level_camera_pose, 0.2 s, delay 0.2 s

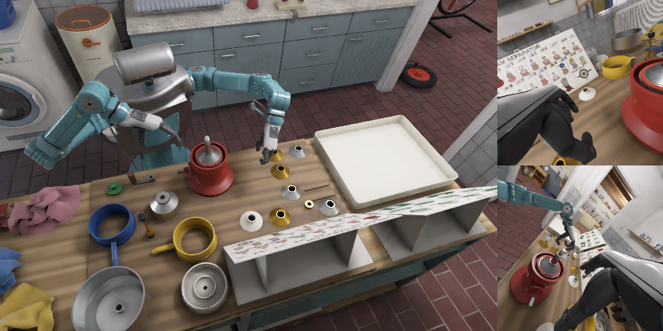R -251 672 610, 17 99 -1, 98 -17 -5, 96, tips 15 -12 123, 21 106 124, 4 106 125. L 74 830 691, -33 94 -6, -17 0 98, 28, tips 16 -17 110, 16 -75 108, 6 -44 73. Base. Camera 1767, 3 79 61, 100 -4 0
R437668403517599499598483495096t500500500i500500500m500500500 L518707423467594494483500598028t500500500i500500500m500500500 B500500500

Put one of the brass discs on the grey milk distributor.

L538721428455589488473500596026t500498497i500503499m500500499
